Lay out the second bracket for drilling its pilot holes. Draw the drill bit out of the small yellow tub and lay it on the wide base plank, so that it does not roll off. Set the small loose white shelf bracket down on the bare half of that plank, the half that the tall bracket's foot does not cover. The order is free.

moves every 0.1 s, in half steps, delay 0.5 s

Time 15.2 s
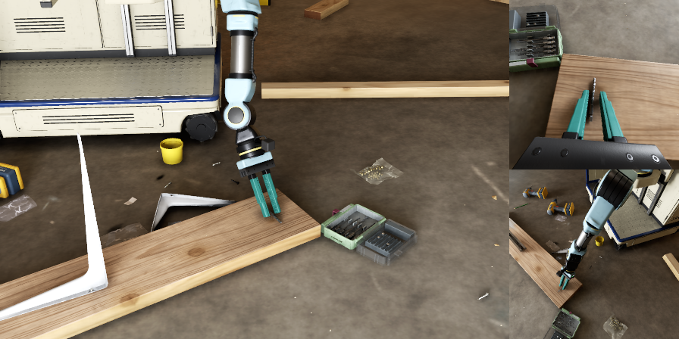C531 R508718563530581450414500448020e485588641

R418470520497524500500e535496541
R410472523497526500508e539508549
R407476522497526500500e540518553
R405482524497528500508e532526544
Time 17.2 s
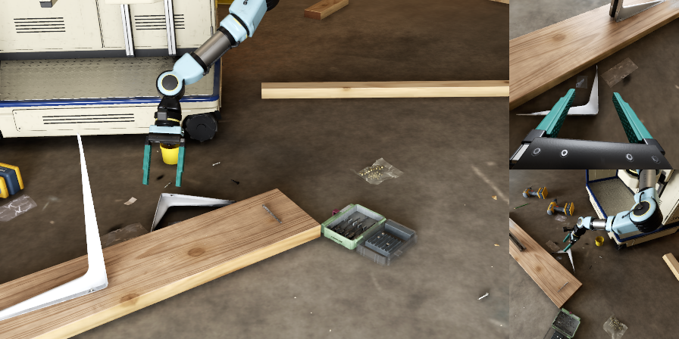C531 R439708581492578438401500513072e502609669

R498548486e481568517
R498544486e479562516
R498536489e482550513
R499528490e485536508
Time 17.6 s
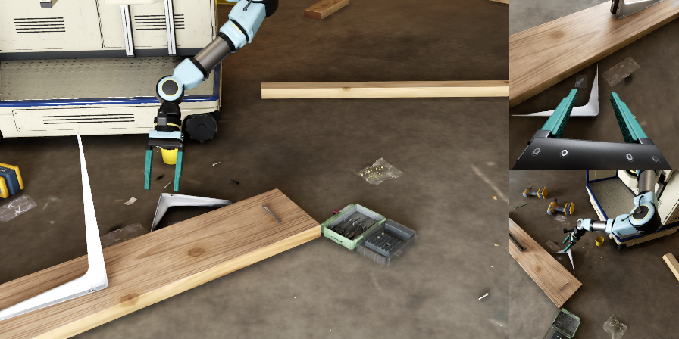C531 R439712580492578437401500513059e502614670

R499518493
R499508496499500501460
R501502499500500500460
R500498500500500500460
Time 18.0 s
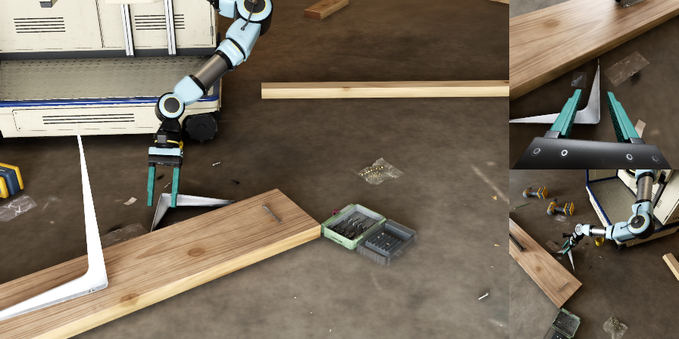C531 R438722577493578438401500512048e498628674

R499492499500500500461
R500484500
R500470500
R500458500e513478502
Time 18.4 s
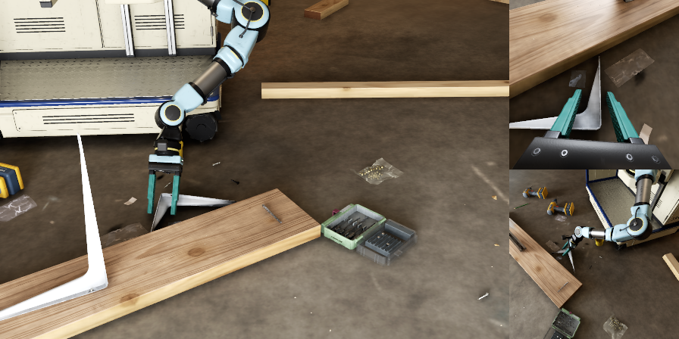C531 R438726576492578437401500512043e495633675

R500448500
R500444500
R500450500
R500462500
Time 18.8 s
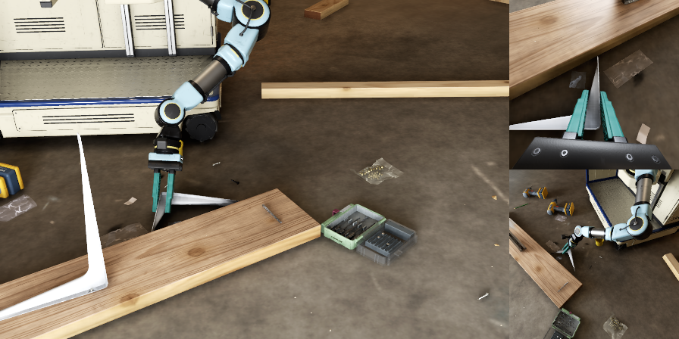C531 R438723576492578437401500512021e496632674

R500478500
hold
hold
hold
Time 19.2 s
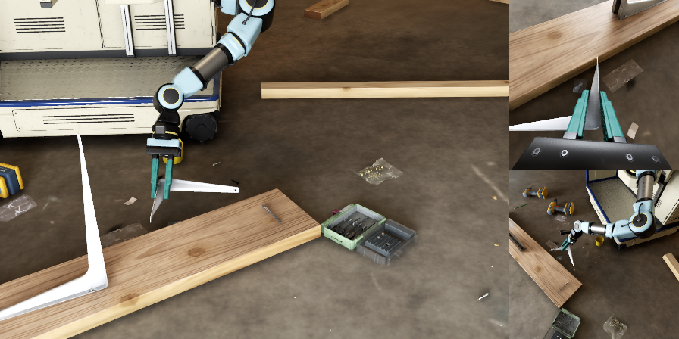C531 R438712576493578437401500512020e499625674

R505498482e496502493
R513498461
R518498443
R523498430
R525498418499500501500e477476445
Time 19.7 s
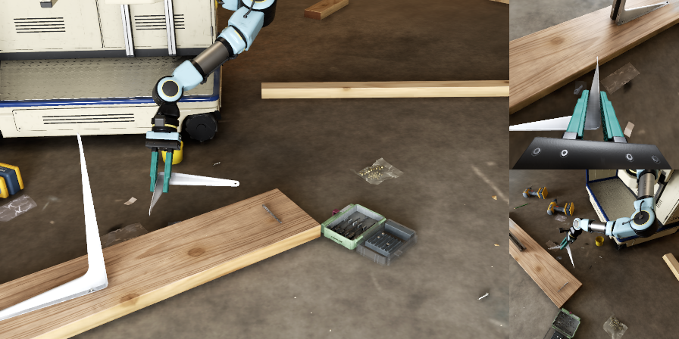C531 R438709576492578437401500512021e500621673

R528496412e472476442
R528496412501500501500e466472436
R527500416
R525506426
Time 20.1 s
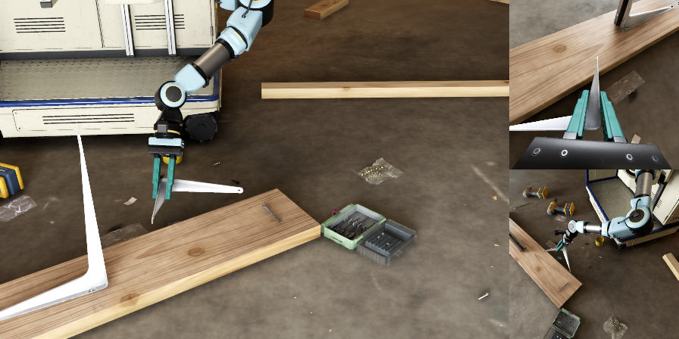C531 R442709564492578438401500512020e498618665

R520512439
R515518457
R510524472
R505524485
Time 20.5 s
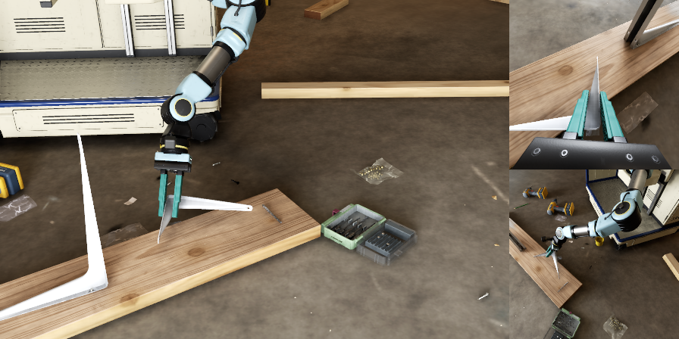C531 R448709545491578438401498512020e490612651

R503520492
R500514497499500501500
R500508500500500503521
R500508503
